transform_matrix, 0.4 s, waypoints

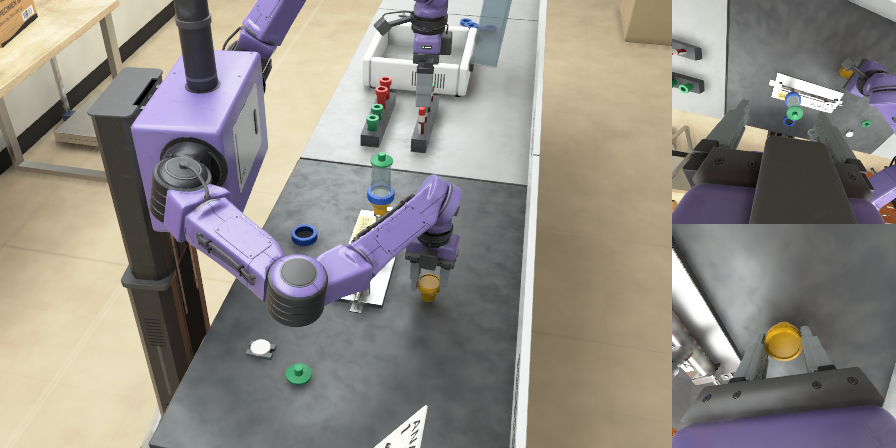R 515 -153 36, 0 0 -100, 98 -19 0, 46. L 478 78 350, 0 0 -100, 0 -100 0, 94. Base. Camera 486 -1217 1016, -12 78 -62, 99 13 -2
right matrix: 0.188 0.982 -0.001 0.515 0.982 -0.188 -0.003 -0.153 -0.003 0.000 -1.000 0.036; gripper: 0.046
left matrix: 1.000 0.000 0.000 0.478 0.000 -1.000 0.000 0.078 0.000 0.000 -1.000 0.350; gripper: 0.094
base: 0.000 0.000 0.000

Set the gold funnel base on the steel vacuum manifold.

right matrix: 0.211 0.977 -0.001 0.504 0.977 -0.211 -0.003 -0.150 -0.003 -0.001 -1.000 0.063; gripper: 0.041
left matrix: 1.000 0.000 0.000 0.477 0.000 -1.000 0.000 0.077 0.000 0.000 -1.000 0.350
